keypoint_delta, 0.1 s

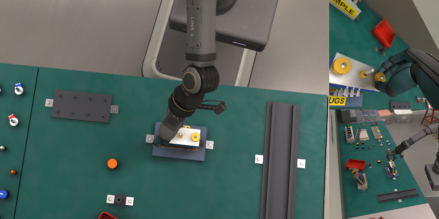R -6 1232 201, -12 99 4, -57 -4 -82, 15, tips 10 28 103, 19 56 105, 4 57 105. Base. Camera 1344, -1 98 21, 100 1 0

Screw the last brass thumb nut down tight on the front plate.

R499499496502500506496500499t500499500i500501500m500501500 B500500500
